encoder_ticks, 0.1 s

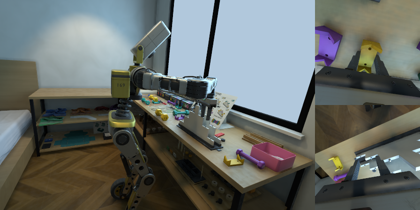R joints 90 60 -88 109 -90 91 -131, 420 -269 183, 0 0 -100, 0 100 0, 48. L joints 71 4 -88 42 -109 72 -132, 590 64 14, 14 2 -99, -12 99 0, 41. Torso joints 410. Base. Camera -135 -1045 471, 29 92 -25, 96 -28 8
3069,2736,1044,3287,1028,3089,552,48,2861,2093,1051,2526,803,2863,542,41,410,0,0,2048

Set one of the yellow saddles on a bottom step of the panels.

3069,2736,1044,3287,1027,3089,552,48,2880,2109,1055,2563,809,2886,557,31,410,0,0,2048
